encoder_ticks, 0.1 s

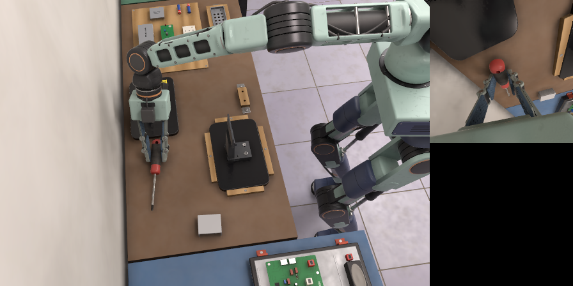R joints -18 75 -36 53 66 70 66, 689 155 833, 0 42 -91, -100 0 1, 31. Torso joints 387. Base. Camera 497 722 1809, 3 -52 -85, -100 -2 -2
1838,2901,1637,2654,2796,2850,2798,31,387,0,0,2048

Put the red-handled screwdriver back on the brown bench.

1839,2902,1638,2654,2796,2849,2797,56,387,0,0,2048
